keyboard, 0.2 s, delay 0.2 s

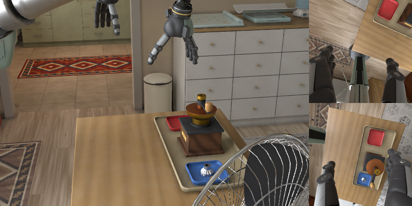R 52 364 1276, -17 96 22, 90 6 44, 126, tips 0 -75 145, 23 74 147, 0 74 147, -23 74 147. L -164 303 1470, 0 100 0, 44 0 -90, 126, tips 0 76 145, 23 -74 147, 0 -74 147, -23 -74 147. Base. Camera 663, 0 38 93, 100 1 0

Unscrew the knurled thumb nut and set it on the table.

R> d10 r10 s15 k4 e4 l2
